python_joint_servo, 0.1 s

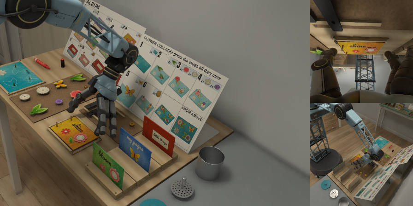R joints 5 83 4 49 -2 87 97, 763 -27 874, -62 7 -78, -15 -99 3, 143, tips 0 -85 176, 30 124 157, 0 82 178, -30 125 157. Torso joints 702. Base. Camera 110 -757 1666, 67 45 -59, 61 -79 10
arm.servo_j([0.081, 1.443, 0.070, 0.850, -0.030, 1.519, 1.691])
arm.gripper.move(0.143)
arm.move_thumb(0.000, -0.085, 0.176)
arm.move_index(0.030, 0.124, 0.157)
arm.move_middle(0.000, 0.082, 0.178)
arm.move_ring(-0.030, 0.125, 0.157)
torso.move(0.702)
base.move(0.000, 0.000, 0.000)

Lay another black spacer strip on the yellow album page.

arm.servo_j([0.079, 1.404, 0.068, 0.881, -0.026, 1.518, 1.693])
arm.gripper.move(0.126)
arm.move_thumb(0.000, -0.076, 0.176)
arm.move_middle(0.000, 0.071, 0.178)
arm.move_ring(-0.030, 0.124, 0.157)
